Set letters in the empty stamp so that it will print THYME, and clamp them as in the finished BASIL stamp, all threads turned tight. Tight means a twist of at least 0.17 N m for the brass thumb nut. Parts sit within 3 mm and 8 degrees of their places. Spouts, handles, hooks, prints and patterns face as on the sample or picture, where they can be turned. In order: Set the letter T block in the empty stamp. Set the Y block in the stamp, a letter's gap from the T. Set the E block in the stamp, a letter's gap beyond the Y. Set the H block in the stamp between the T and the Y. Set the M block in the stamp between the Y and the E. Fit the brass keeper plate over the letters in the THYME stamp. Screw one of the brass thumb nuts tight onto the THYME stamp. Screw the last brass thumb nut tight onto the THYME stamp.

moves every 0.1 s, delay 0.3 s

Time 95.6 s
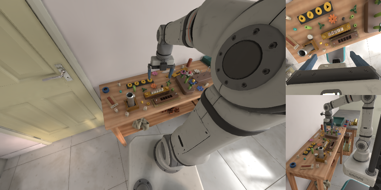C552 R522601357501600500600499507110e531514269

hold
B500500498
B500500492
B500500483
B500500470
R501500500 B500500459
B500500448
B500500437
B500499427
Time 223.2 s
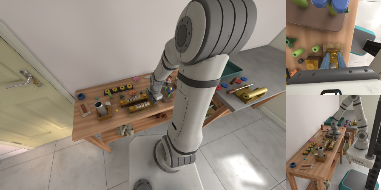C552 R517654349500600501538501408023e526519297

R500500500500552500500
R500500500500480500500
hold
hold
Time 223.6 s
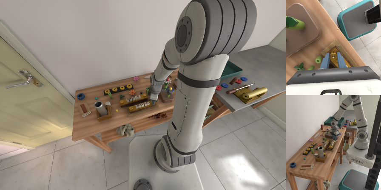C552 R517654349500600501466501406023e526519297

hold
hold
R500500499501507500500
R500500499501513500500
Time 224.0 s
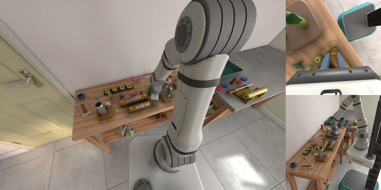C552 R517654349500600501483500402022e526519297

R500500499501510499500
hold
hold
R500500499500501500500
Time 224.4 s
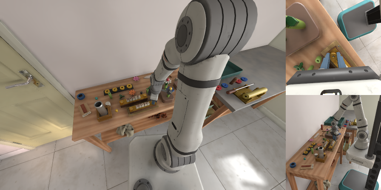C552 R517654349500600501474501403022e526519297

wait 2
R500500499500507500500
R500500499500513500500
R500500499500511500500
hold
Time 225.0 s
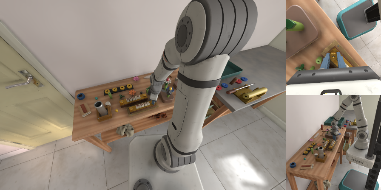C552 R517654349500600501470501404022e526519297

hold
hold
R500500499500501500510
hold
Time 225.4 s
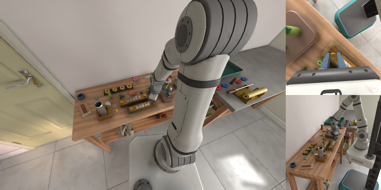C552 R517654349500600501460501408022e526519297

hold
hold
R500494500
R500484500
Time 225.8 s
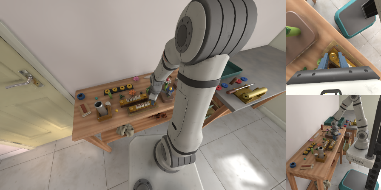C552 R517654349500600501460501408032e526519297

R500475499501500500528
R501469498
R502465493
R505462486
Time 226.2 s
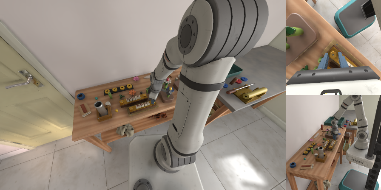C552 R517650349500600501460501409032e527518294

R505466484
R504475486
R503485492499500500500
hold
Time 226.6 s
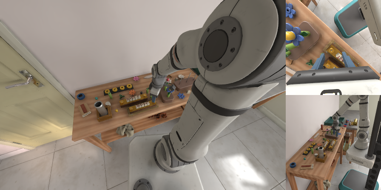C552 R518635345500600502460502409060e530515278

hold
hold
hold
hold
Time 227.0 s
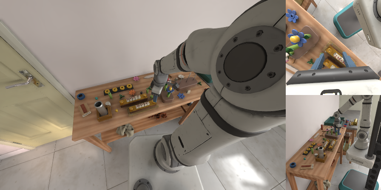C552 R519629342500600501460501409060e531514269

hold
hold
hold
hold
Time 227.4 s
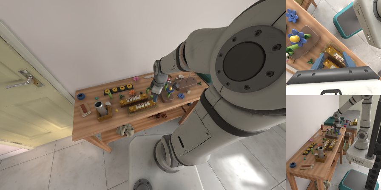C552 R519629342500600501460501409060e531514269

hold
hold
hold
hold
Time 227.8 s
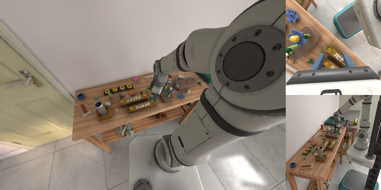C552 R519629342500600501460501409060e531514269

done
